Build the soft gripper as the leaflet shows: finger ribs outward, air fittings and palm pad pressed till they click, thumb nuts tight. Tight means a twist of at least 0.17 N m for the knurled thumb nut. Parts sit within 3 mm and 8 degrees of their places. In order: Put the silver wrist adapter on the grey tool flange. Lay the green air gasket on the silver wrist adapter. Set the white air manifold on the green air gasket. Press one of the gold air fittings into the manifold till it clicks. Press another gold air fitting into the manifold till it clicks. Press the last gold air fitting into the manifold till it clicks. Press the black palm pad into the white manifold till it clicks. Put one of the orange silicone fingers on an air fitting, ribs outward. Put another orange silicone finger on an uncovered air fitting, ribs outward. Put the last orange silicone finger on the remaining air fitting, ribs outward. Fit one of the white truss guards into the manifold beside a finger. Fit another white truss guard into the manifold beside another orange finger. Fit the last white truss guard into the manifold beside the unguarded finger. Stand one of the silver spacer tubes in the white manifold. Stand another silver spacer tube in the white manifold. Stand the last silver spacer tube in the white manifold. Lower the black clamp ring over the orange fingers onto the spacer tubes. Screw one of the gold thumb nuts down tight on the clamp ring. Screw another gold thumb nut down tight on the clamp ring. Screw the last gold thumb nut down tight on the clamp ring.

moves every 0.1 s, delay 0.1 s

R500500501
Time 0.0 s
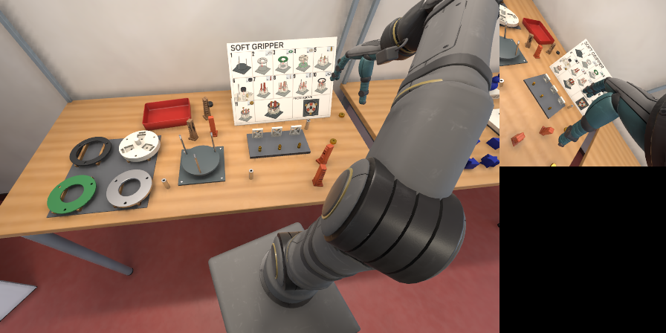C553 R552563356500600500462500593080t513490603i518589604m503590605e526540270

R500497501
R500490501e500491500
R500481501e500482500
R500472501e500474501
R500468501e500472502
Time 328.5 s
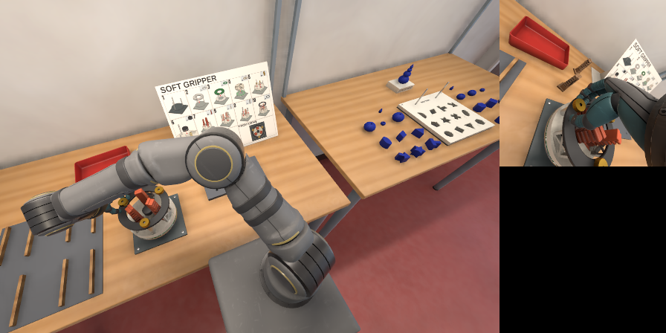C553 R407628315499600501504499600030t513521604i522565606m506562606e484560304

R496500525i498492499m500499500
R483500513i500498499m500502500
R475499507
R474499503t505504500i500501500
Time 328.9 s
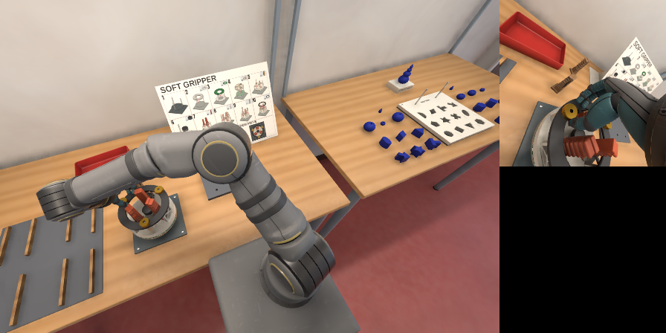C553 R408628322500600500504500600028t508517604i520557605m505557605e485561306

R480500487t509508500e482514494
R491500473t509512500e489506492
R507500475
R519499488t500501500
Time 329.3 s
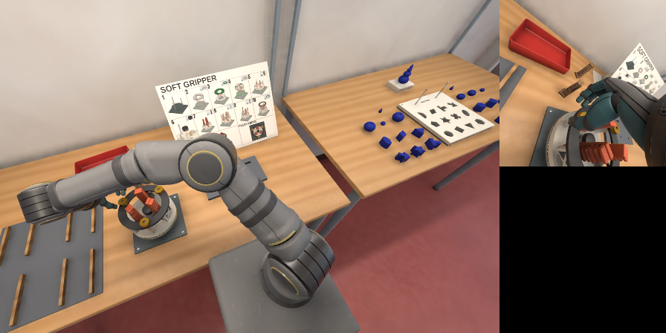C553 R401628318500600500504500600026t513520605i520558605m505559605e479565305

R527500494
R528500498t498498500m499493499
R522500514m499491499
R512500528t499499500i498493499m499492498
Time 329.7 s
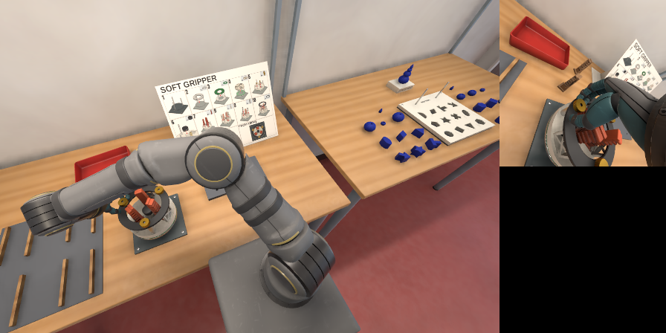C553 R407628315499600501503499600031t514521605i522565606m506564606e484560304

R496499525i499492499m500498499
R483500513i500498500m500501500
R475500507
R474500503t505504500i500501500
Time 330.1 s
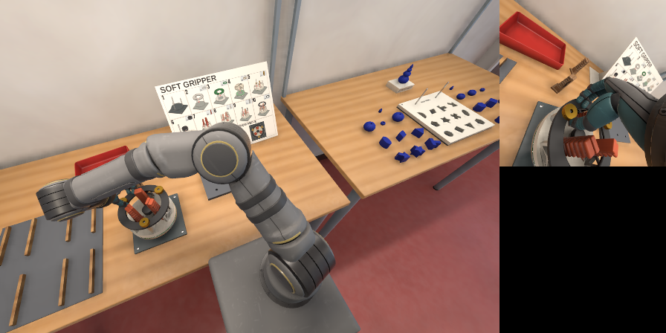C553 R408628322500600500504500600028t508517605i520558605m505557604e485561306

R479500486t512506500e481514495
R488499471t518510501m500501500
R505500476t512512499
R519499488t502503500
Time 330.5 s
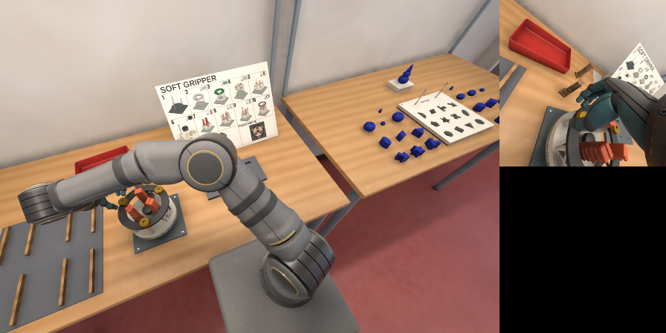C553 R401628318500600500504500600027t513519605i520558605m505558605e479565305

R527499494t498499500
R529499498t496497500m499493499
R522499514t497498500m499491498
R512500528i498493499m499491498
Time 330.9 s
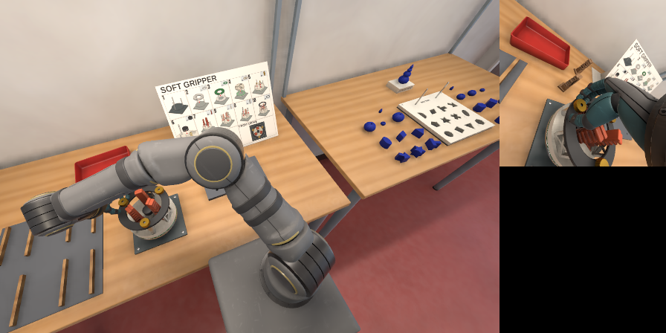C553 R407628315499600501503499600031t514521604i522565606m506564606e484561304

R496500525i498492499m500498499
R483500513i499498500m500501500
R475499507m500502501
R474499503t505504500i500501500e479519499
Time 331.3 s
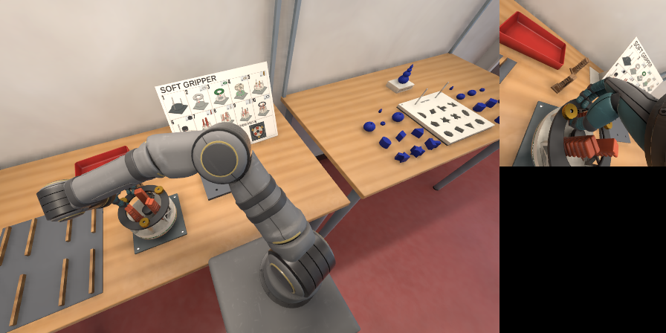C553 R408628321500600500504500600028t508517604i520558605m505557604e485561306

R479500486t511506500e481514495
R488500472t518510501
R505500477t512511499
R517499491t502503500
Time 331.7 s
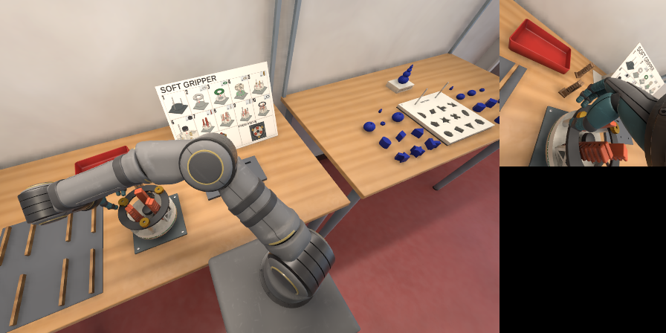C553 R401628318500600500504500600027t512519604i520558605m505558605e479565305

R518500506t498499500
R514500511499495500500m499494498
R507500508499479500500t497498500m499493498
R502499505500461500500e531485512
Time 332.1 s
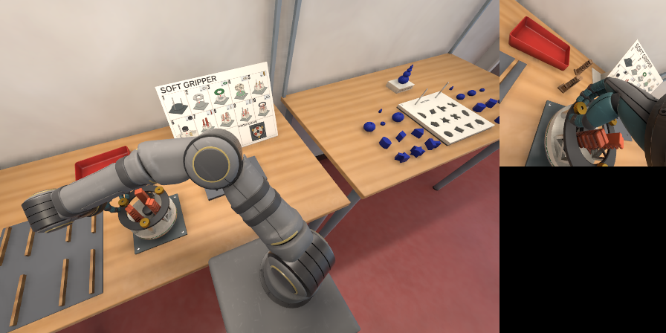C553 R405628317500600500503500600026t514521604i520559605m505560606e483562305

R502499502500449500500m500499500
R501499501500443500500m500501500
R501499500500442500500
R501499500500441500500e539500525
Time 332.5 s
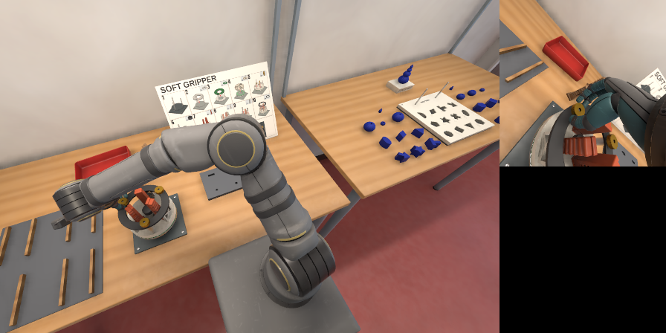C553 R406628318500600500456500590025t513520604i520559605m505557605e493557309

R501499500500441500500
R501498501500446501500
R501498502500463502500
hold
